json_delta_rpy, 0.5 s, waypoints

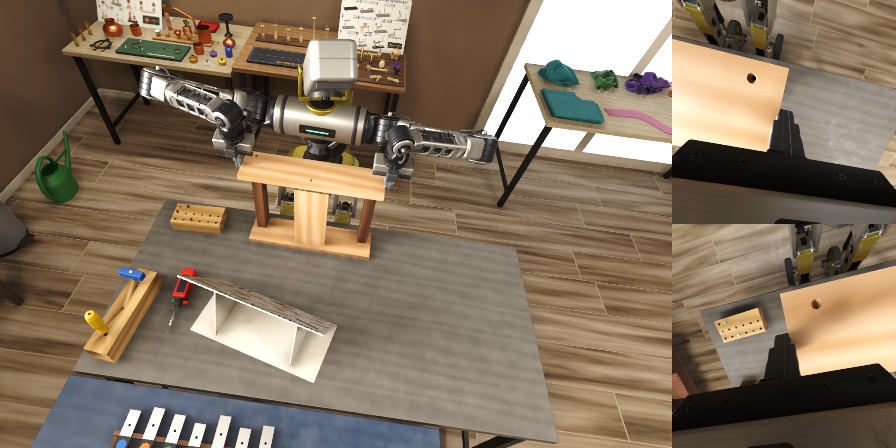R 247 -219 1100, -18 -3 -98, -3 100 -3, 0. L 239 249 1099, -17 1 -99, -2 100 1, 0. Base. Camera 1085 153 1921, -63 -4 -78, -15 99 8

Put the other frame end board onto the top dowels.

{"right": {"position": {"x": -1.5, "y": 8.2, "z": -6.7}, "rotation": {"roll": 1.4, "pitch": -0.4, "yaw": 0.4}}, "left": {"position": {"x": -1.0, "y": -3.8, "z": -6.3}, "rotation": {"roll": -1.1, "pitch": 0.0, "yaw": 0.1}}, "base": {"forward": -0.4, "left": -0.1, "turn_left": 0.0}}
